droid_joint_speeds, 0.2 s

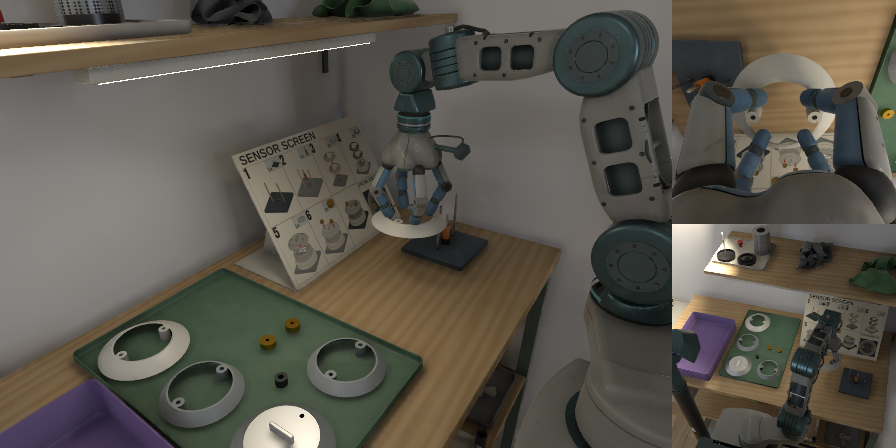R joints 75 -66 16 89 -1 74 -52, 493 -219 161, 0 0 -100, 72 70 0, 60, tips 0 -40 157, 39 0 157, 0 39 157, -40 0 157. Torso joints 592. Base. Camera 119 498 532, 55 -71 -45, -80 -60 -3

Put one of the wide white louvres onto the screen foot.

[0.11, 0.47, 0.18, -0.28, -0.09, 0.11, -0.45, 0.41, 0.000, -0.005, 0.000, 0.005, 0.000, 0.000, 0.000, 0.005, 0.000, -0.005, 0.000, 0.000, 0.000, 0.000, 0.000, 0.00]
